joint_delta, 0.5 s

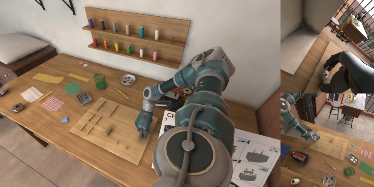R joints 74 89 -123 90 136 -55 -128, 259 -422 25, -1 0 -100, -11 99 1, 38, tips 15 20 125, 24 73 126, 6 73 125, -10 40 66, -21 39 59. Torso joints 780. Base. Head -60 45. Camera 93 -77 704, 36 -61 -71, -86 -51 0

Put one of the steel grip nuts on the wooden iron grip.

R500502501501499499500483t500508500i500491500m500492500r500500500l500500500 B500500500
